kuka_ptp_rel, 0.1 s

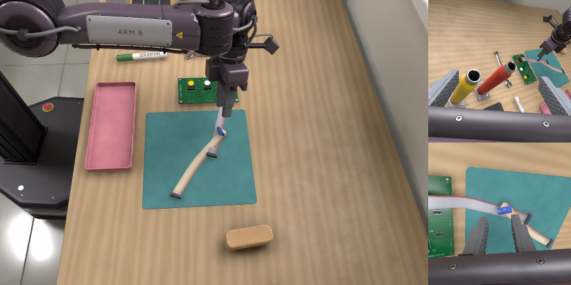R joints 61 0 -20 27 -50 -93 -139, 662 -190 69, -2 -34 -94, 32 -89 32, 31. L joints 7 55 11 123 -67 -8 -80, 517 226 266, 63 -54 -56, -37 -84 39, 110. Torso joints 745. Camera 633 -629 693, 1 48 -87, 100 4 3

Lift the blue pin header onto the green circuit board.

R: PTP_REL {A1 0.19, A2 0.14, A3 -0.17, A4 -0.24, A5 -0.64, A6 0.17, A7 -0.92}
R: GRIP(30.4)
